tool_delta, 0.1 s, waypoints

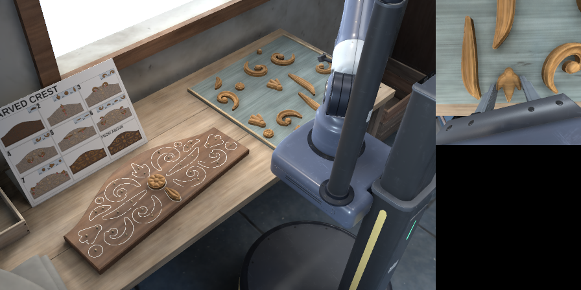R 431 1113 1366, 0 100 0, 51 0 86, 51. Base. Camera 1136, 0 70 71, 100 0 0

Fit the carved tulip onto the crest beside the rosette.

R500500470501500501490 B500500500
